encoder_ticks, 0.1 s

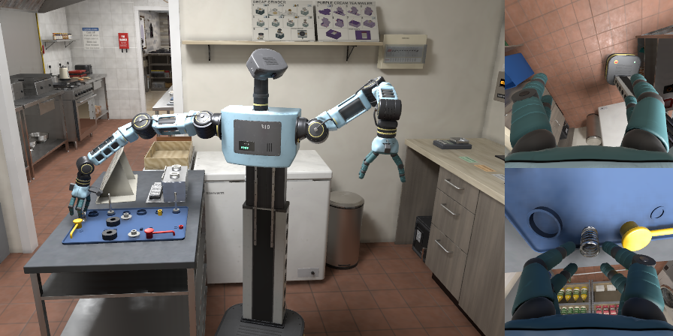R joints 53 91 -101 50 117 -43 -57, 236 -785 52, 5 -24 -97, 98 19 0, 36, tips 19 -26 131, 19 26 131, -19 26 131, -19 -26 131. L joints 20 129 -21 106 -54 84 -90, 345 478 367, 0 0 -100, 0 -100 0, 112, tips 19 66 131, 19 -66 131, -19 -66 131, -19 66 131. Torso joints 833. Base. Camera 1726 351 820, -93 -21 -31, -23 97 1
2651,3085,899,2618,3375,1556,1395,36,19,-26,131,19,26,131,-19,26,131,-19,-26,131,2271,3511,1814,3251,1431,3004,1025,112,19,66,131,19,-66,131,-19,-66,131,-19,66,131,833,0,0,2048

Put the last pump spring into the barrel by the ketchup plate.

2651,3085,899,2618,3375,1556,1395,23,19,-16,131,19,15,131,-19,16,131,-19,-15,131,2271,3511,1814,3251,1431,3004,1025,112,19,66,131,19,-66,131,-19,-66,131,-19,66,131,833,0,0,2048
